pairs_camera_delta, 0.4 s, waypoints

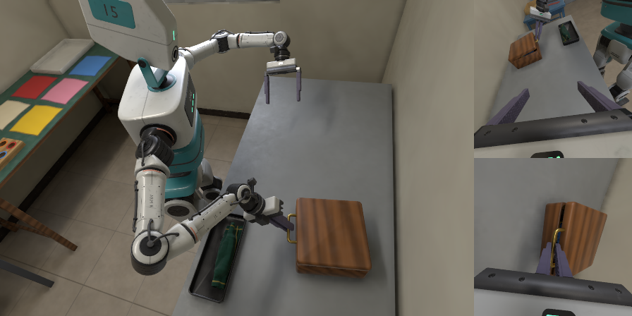R 180 242 983, 68 52 52, 72 -34 -60, 10. L 201 -255 1229, 2 100 4, -91 0 42, 126. Base. Camera 1052, -15 -62 -77

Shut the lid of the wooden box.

R: position x=+0 y=+8 z=+12 rotation rx=+0.4 ry=+0.0 rz=+0.2 grip=-1 | L: position x=+0 y=+0 z=+0
